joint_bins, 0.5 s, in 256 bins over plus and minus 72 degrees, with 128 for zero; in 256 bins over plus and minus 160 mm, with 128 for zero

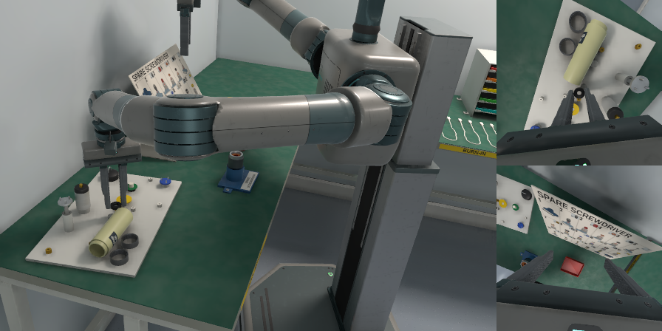R joints 117 60 -90 110 -69 107 -127, 508 -362 326, 0 0 -100, 0 -100 0, 128. L joints 96 27 -107 91 -85 75 -9, 652 136 56, 0 0 -100, 94 34 0, 27. Torso joints 612. Camera 440 1066 701, -10 -87 -49, -99 7 8

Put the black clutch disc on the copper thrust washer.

128 128 128 128 128 128 128 255 135 123 130 154 129 129 158 46 127
